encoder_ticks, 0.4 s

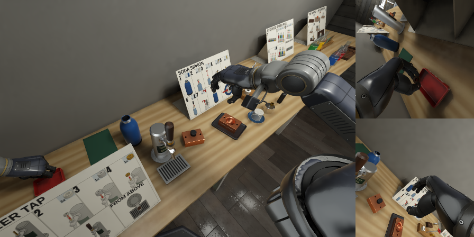R joints 88 81 -67 122 77 -63 5, 453 -289 386, 33 -7 -94, 86 43 27, 48, tips 15 15 125, 23 78 125, 6 78 125, -10 40 66, -21 39 60. L joints 59 80 -120 46 141 -64 -126, 511 427 83, 22 10 -97, -1 99 10, 14, tips 15 -31 125, 24 -60 125, 6 -60 125, -10 -43 56, -22 -42 51. Torso joints 669. Base. Head -17 49. Camera 108 -23 727, 63 -20 -75, -30 -95 0
3049,2969,1282,3441,2926,1333,2104,48,15,15,125,23,78,125,6,78,125,-10,40,66,-21,39,60,2720,2957,685,2571,3656,1322,616,14,15,-31,125,24,-60,125,6,-60,125,-10,-43,56,-22,-42,51,669,0,0,2048,1851,2602

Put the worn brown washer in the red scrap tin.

3049,2970,1284,3441,2928,1332,2104,49,15,15,125,23,78,125,6,79,125,-10,40,66,-21,39,60,2708,2959,666,2534,3685,1309,592,0,16,-41,122,22,-54,123,6,-56,124,-11,-43,55,-21,-41,52,668,0,0,2048,1853,2601
